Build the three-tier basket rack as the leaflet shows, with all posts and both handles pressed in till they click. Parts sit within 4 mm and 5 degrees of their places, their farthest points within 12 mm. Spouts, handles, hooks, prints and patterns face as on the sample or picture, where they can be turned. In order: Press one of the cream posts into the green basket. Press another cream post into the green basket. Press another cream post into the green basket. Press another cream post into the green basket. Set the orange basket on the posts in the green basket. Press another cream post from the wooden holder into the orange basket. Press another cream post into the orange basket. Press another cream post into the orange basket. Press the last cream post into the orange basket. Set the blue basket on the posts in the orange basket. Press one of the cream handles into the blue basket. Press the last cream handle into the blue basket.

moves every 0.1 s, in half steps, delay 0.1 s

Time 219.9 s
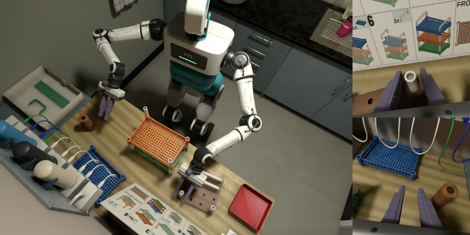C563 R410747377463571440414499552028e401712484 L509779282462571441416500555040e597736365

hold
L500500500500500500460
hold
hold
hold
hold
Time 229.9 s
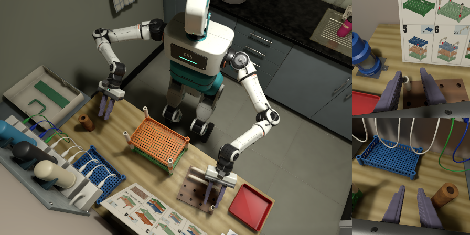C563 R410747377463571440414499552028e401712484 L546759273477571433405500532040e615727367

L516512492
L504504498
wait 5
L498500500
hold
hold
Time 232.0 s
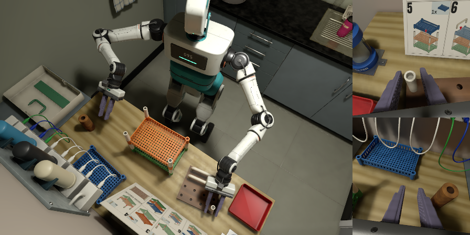C563 R410747377463571440414499552028e401712484 L547779266478571433405500531040e611733368

L500500500500500500460
hold
hold
hold
hold
hold
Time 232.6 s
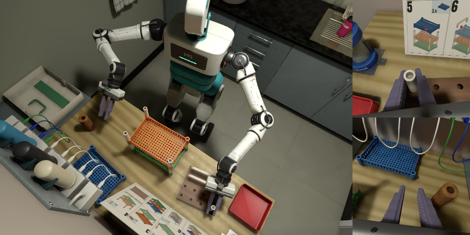C563 R410747377463571440414499552028e401712484 L547779266478571433405500531019e611733368

L500496500
L500482500
L498468502
L492462514
L486460530500502500500
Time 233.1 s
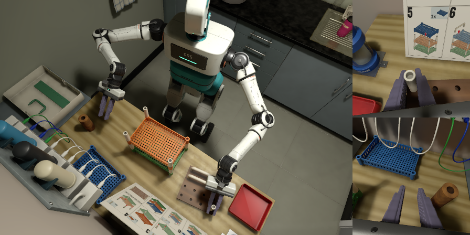C563 R410747377463571440414499552028e401712484 L546774266478571433405500531019e612732367

L478458552500508500500
L468456570500512500500
L464458580500512500500
L462458582502514500500
L460458584502514500500
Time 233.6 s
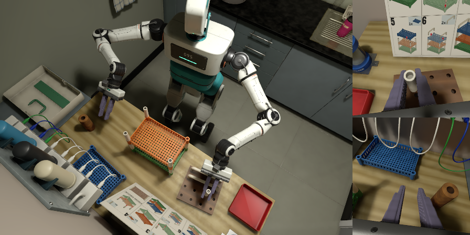C563 R410747377463571440414499552028e401712484 L539762283472570434408500539019e618729369

L460456584502514500500
L460456584502514500500
L462456584500514500500
L462458584500514500500e498484494
L462456584502514500500
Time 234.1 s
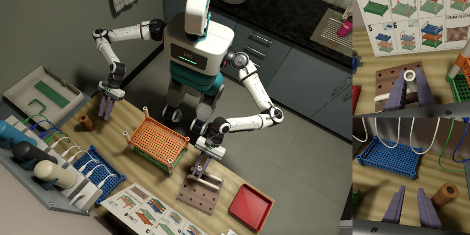C563 R410747377463571440414499552028e401712484 L528750307464570439414500551019e620727369

L462456584502514500500
L462454582500514500500
L462454582500514500500
L464454580502512498500
L468462570502510498500
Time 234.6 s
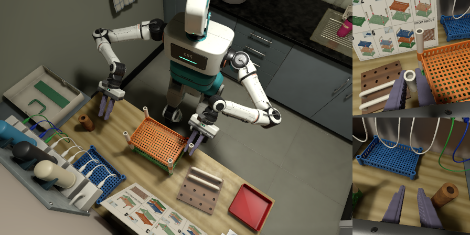C563 R410747377463571440414499552028e401712484 L518738330457570444421500561019e616723366

L474472556502508500500
L482488538
L490502520500502500500
L496506508
hold
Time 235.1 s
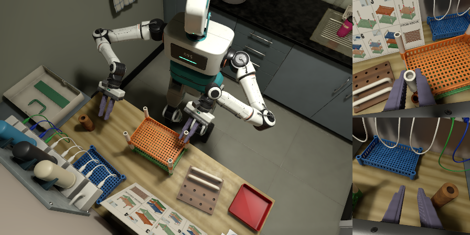C563 R410747377463571440414499552028e401712484 L512733341454571446424501565019e607722362

hold
hold
hold
L502502498
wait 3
L510506510
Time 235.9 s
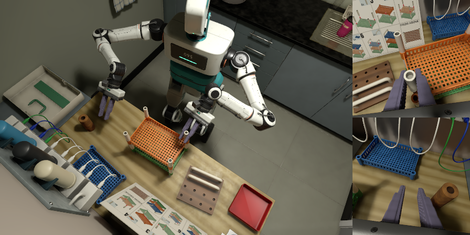C563 R410747377463571440414499552028e401712484 L513733341454571446424500565019e608722362

L518512520500500502500
L514516518
L508520510
L502522504
L500522502
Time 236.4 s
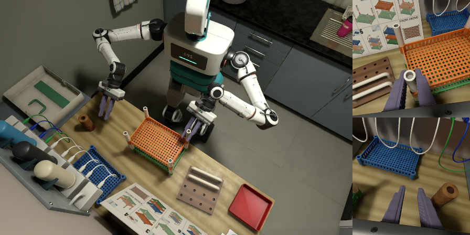C563 R410747377463571440414499552028e401712484 L516737344454570446424500565019e612724364

L500518500
L500512498
hold
L500506500
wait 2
L500518500502500498500
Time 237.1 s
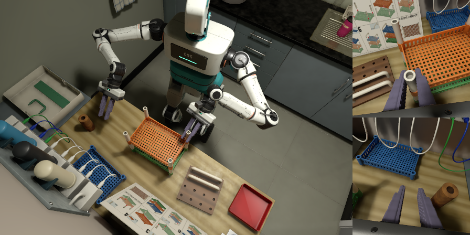C563 R410747377463571440414499552028e401712484 L516740344453570446424500565019e613725365

L500528500504500496500
L500536500
L500540498
L500542498
hold
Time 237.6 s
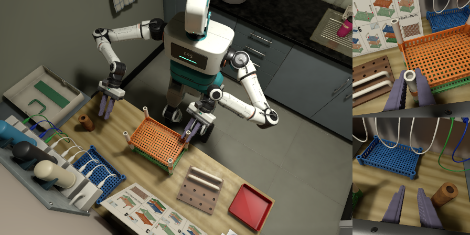C563 R410746378463571440414499552028e401712484 L515741344454570446424500565019e613726365

hold
R490510484 L500522500
R480520470500502500500 L500504500502500498521
R472530456498506500500 L500500500
R464536446498508502500 L502498500
R456544438498508502500 L504484504
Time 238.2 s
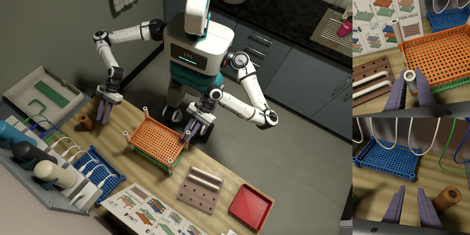C563 R406751372462571440416500554028e402714480 L515741344454570446424500565019e613726365

R452548434498510502500 L506466506
R452548432496510502500 L508450510
R452550432496510502500 L512438510
R454546438498510502500 L520438500500494500500
R460540446498508500500 L532450484500486500500e510458494
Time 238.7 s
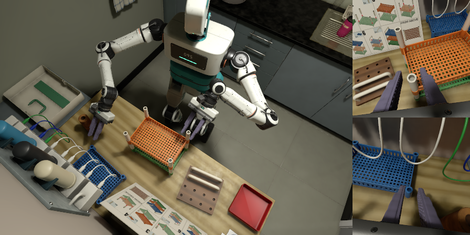C563 R393763354456569443421500561028e407720465 L518730346454571446424500565040e610720363

R472530458 L550476466500478500500e536456508
R482520472498502502500 L562500452500472500500e546480516
R490508486498502502500 L568526446500470500500e552500524
L570546444500470500500
L566556448500474500500
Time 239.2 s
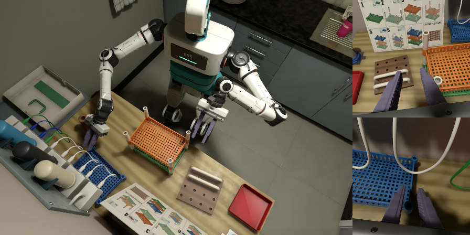C563 R386771344453569444423500564028e412723456 L532726337467571438412500547040e619714365

L560564454500480500500
R500502500 L550564458500486500500
L540560464500490500500
L528546474500494500500
L518530484498496500500
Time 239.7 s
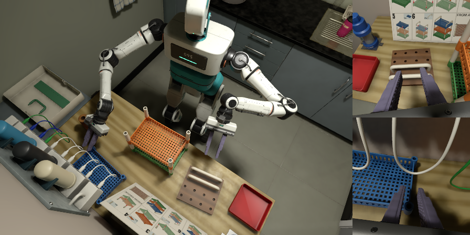C563 R386771344453568444424500564028e412723456 L547743324478571433405500531040e634716376

L510514492
hold
hold
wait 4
L498500502
hold
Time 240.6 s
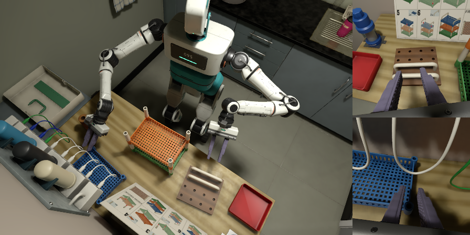C563 R386771344453568444424500564028e412723456 L549746322479570432404500529040e636716378

hold
hold
R494510494
R488524486
R482536480
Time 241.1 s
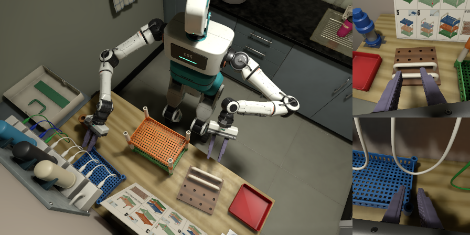C563 R385772343453568444424500565028e412723456 L549746322479570432404500529040e636716378

R480540476
R480538478
R484532480
R490522486
R494514492
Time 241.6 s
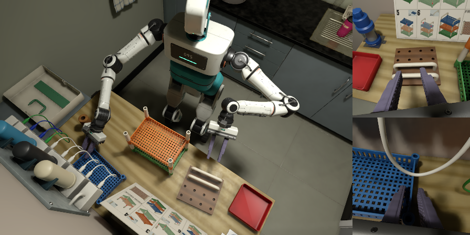C563 R381782337453568444424500565028e417727449 L549746322479570432404500529040e636716378

R496506496
hold
hold
R500500500500500500472
hold
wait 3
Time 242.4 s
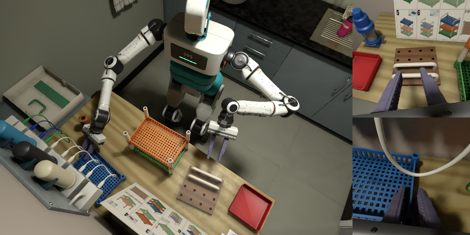C563 R380783336453568444424500564028e419727448 L549746322479570432404500529040e636716378

hold
R500496500
R500482500
R504466504500502500500
R514458520498510498500e482480516 L500500500
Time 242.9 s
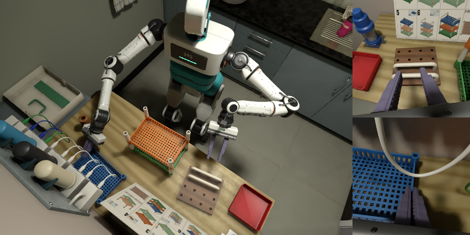C563 R380782336453568444424500564003e418727448 L549747322479570432404500529040e636716378

R526462538498516494500
R542474554500522492500
R550486564500528490500
R554498568500530490500
R552502566500530490500
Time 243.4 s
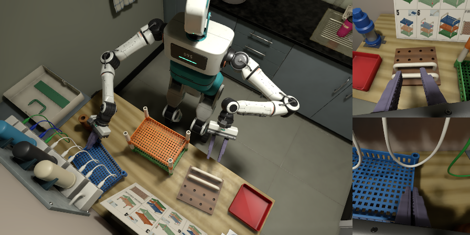C563 R389774347447571452436504576003e414724454 L549747322479570432404500529040e636716378

R554506564500530490500
R554506564500528490500
R554504564502528490500
R552502564502530488500e500496496
R552500562502528488500e494478496
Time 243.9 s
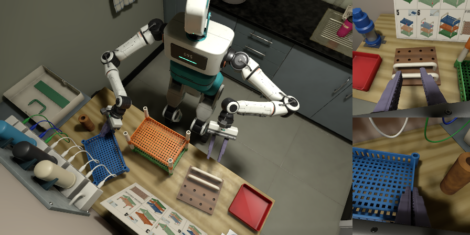C563 R403774366443575468459508591003e413727457 L549747322479570432404500529040e636716378

R550498564502528488500e492470498
R542492568502526488500e490466502
R534488568502522488500e484462512
R522482570502518490500e478458524
R508474572502514492500e474452536
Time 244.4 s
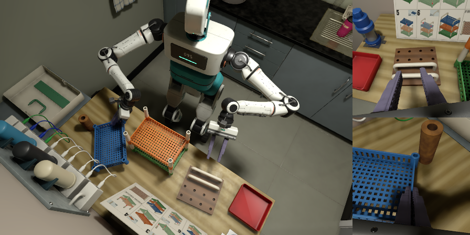C563 R415773383445582483484509598003e410719457 L549747322479570432404500529040e636716378

R496468570502508494500e476460544
R488464566502504494500
R484460562500498496500
R480456558500494498500
R480448548498492502500
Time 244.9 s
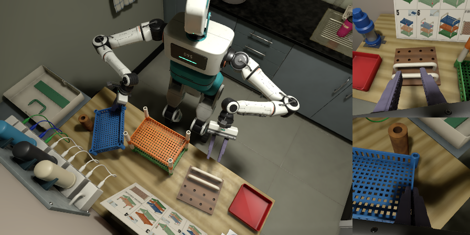C563 R414764402449585487489509599003e404710471 L549747322479570432404500529040e636716378

R482442538494488504500
R486432524492482506500
R492426512492478508500
R502424496492476510500
R510424484492476510500
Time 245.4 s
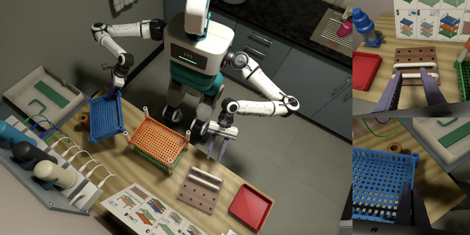C563 R410747411448582475474513596003e401704488 L549746322479570432404500529040e636716378

R516426472492478510500
R522434464494478508500e504472478
R530444454496478508500
R538452446498476510500
R546458440498476510500
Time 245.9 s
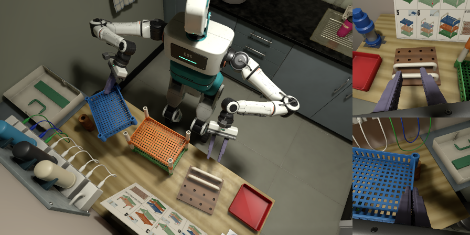C563 R415728403449576459452515587003e401697484 L549746322479570432404500529040e636716378

R552460434500476510500e516466438
R556462428500476510500e522454438
R562464422500474510500e526462436
R564470420500474510500e530474432
R566474420500476508500e534478432
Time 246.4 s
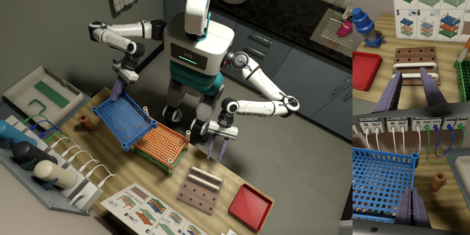C563 R430717384452571449432507573003e407688466 L549747322479570432404500529040e636716378

R568476420500476508500
R568482422500476506500
R562496430498478504500
R548508444498482504500
R530522466498490502500 L500500500
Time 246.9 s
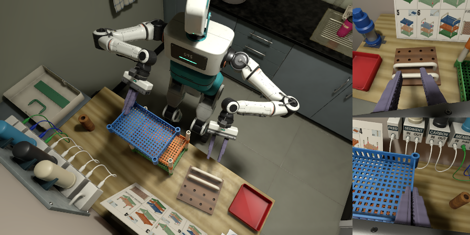C563 R448712363460569440417501556003e417683448 L549747322479570432404500529040e636716378

R512528486498496500500
R502518498
hold
hold
R500500500
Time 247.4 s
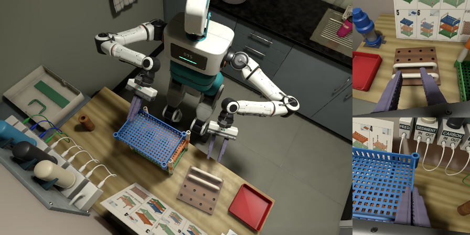C563 R452717358462568438415500552003e419685445 L549747322479570432404500529040e636716378

R502500502
R508502510
R514502520
R516502528498500498500
R518502530
R518506528
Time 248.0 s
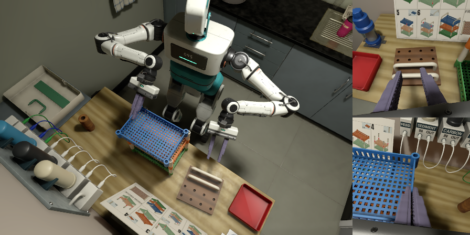C563 R455717362462568437415500552003e419686445 L549747322479570432404500529040e636716378

R518508524
R512514516
R504518506
R500520502
R500518500
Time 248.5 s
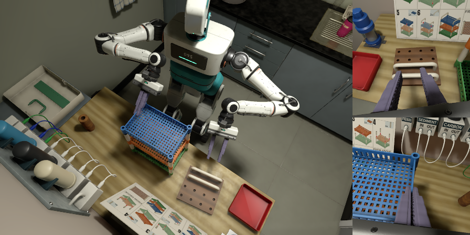C563 R458721367462568437415500552003e419686445 L549747322479570432404500529040e636716378

R500518500
R500518500
hold
hold
hold
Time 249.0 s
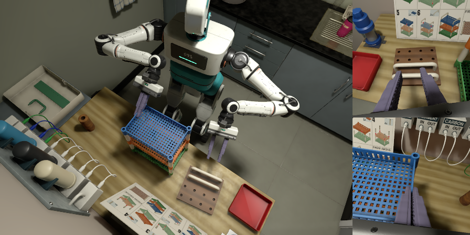C563 R458723368462568437415501552003e418688445 L549747322479570432404500529040e636716378

R500504500 L498504498504490510495
R500500500500500500525 L498508498508480520500
L498510498510478522500
R500496500 L498508498510476524500
R502482504e502484504 L498510498510476524500
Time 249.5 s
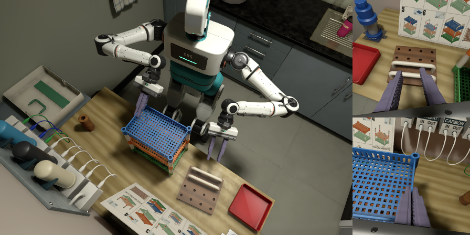C563 R458724368462568438415500552006e418688445 L549748322479571433402487518035e636717378

R504466508 L500512496508476524500
R504454510 L500512496508476524500
R496450514e498462518 L498516496510476524500
R476468524494496504500e476468548 L496520494510476524500
R454494530488490506500e454500572 L498526492508476524500
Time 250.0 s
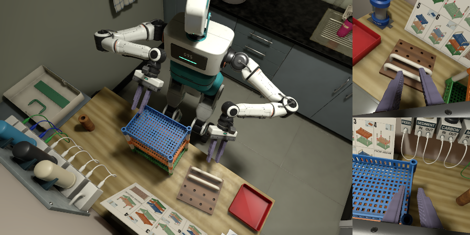C563 R458714370462568437415501552028e419681447 L549752321477572435407464493035e636719378

R436522532484486508500e438538592 L496528492508476524500
R428542532482484510500e436566606 L496530492510476524500
R432548532482486510500e446572612 L496536492510478524500
R438542530484488508500 L496540492508478524500
R452532524490492506500 L498536492508476524500
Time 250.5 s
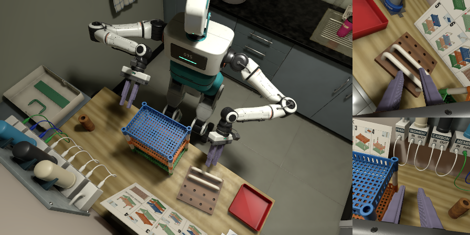C563 R442720378466555424409501541028e404692473 L547760318475572436422445469035e637722380

R466520516496496504500 L498530494510476524500
R484510508 L500524496510476524500
L500516496508476524500e504500504
R500500500 L498510498510476526500
L498506498510476524500
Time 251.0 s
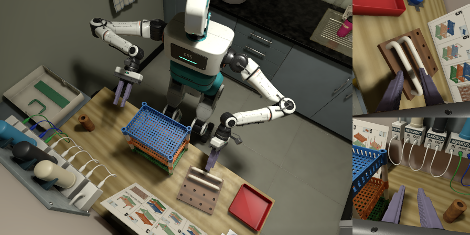C563 R434725382468550420407500537028e401698487 L547768317473572436446433448035e637725382

L500510498508478522500
L502510498508480520500
L502506500504488512500
L500502500502496504500
hold
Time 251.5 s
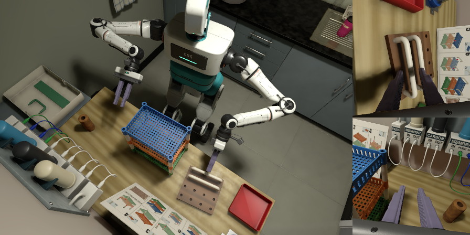C563 R434725382467550420407500538028e401698487 L547770316471571436471429435035e638726383

hold
L496510490
L490522480498500500500
L486532472
L486534470
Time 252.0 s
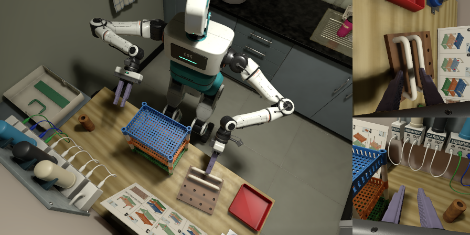C563 R434725382467550420407500538028e401698487 L546772314471571436471429435035e636728382

L490526476
L494516484
L498508492
hold
L500500500
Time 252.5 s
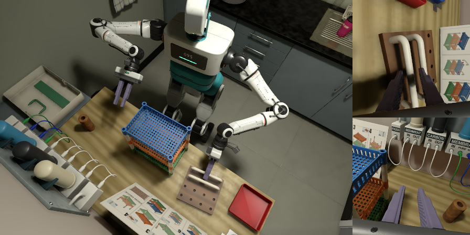C563 R434725382467550420407500538028e401698487 L544778309471571435471429436035e633733381

L500500500500500500465
hold
hold
hold
hold
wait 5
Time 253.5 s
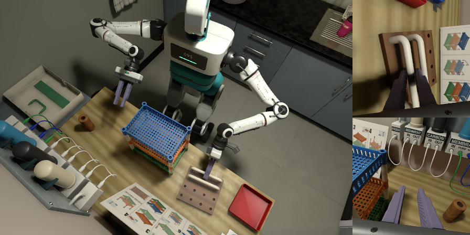C563 R434725382467550420407500538028e401698487 L544778309471571435471429436020e633733381

L500496500
L500482500
L500466502
L500456512500502500500
L502448526500506500500
L502438542500516500500
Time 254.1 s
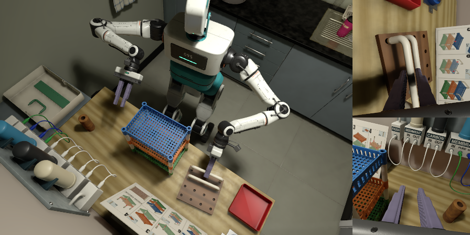C563 R434725382467550420407500538028e401698487 L544772310471571435471429436020e633731380

L500432554500526500500
L496428558500532500500
L492424556502536500500
L486420550502536500500
L480414544500536500500
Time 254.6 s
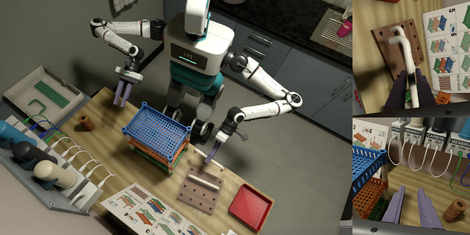C563 R434725382467550420407500538028e401698487 L543753324457571444456429445020e643716385

L476410538500536500500
L472406532502536502500e486494482
L466408530502536502500
L458410528500534500500
L448418526500534500500
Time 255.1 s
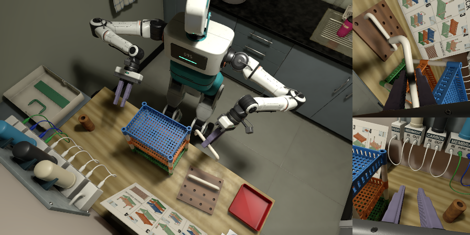C563 R434725382467550420407500538028e401698487 L536728334440571462440429462020e641712382

L438428526500536500500
L428440528500536500500
L422450530500534502500
L414458530500534502500
L408464530500534502500
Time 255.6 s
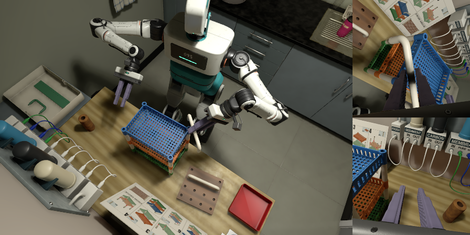C563 R434725382467550420407500538028e401698487 L519709342431571485431430484020e617714365

L404472530500534500500
L404478528498532500500
L402480528498532502500
L404482530500532502500
L408484530500532502500
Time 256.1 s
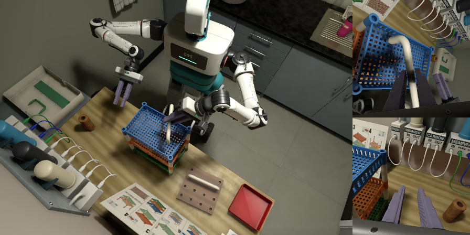C563 R434725382467550420407500538028e401698487 L492701350430571508429430508020e590708357

L412486530500534502500
L416490530500534502500
L420498530500532502500
L428508532500528502500
L442516530500520502500
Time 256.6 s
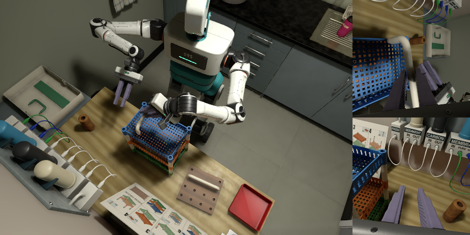C563 R434725382467550420407500538028e401698487 L468698358437571531436430530020e564699359

L462522518498510502500
L480522508
L494514502500500500500
hold
L500500500
